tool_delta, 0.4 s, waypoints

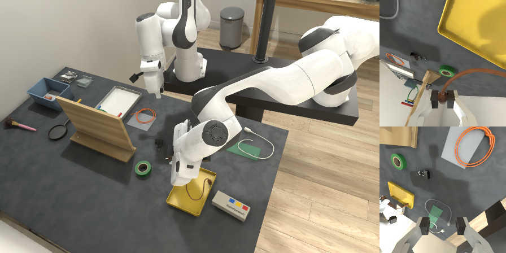R -169 681 740, 5 93 -36, 7 36 93, 40. L -111 734 464, -50 82 28, -6 29 -96, 13. Camera 850, -6 77 63, 100 7 0

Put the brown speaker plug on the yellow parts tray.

L551515530493500498487
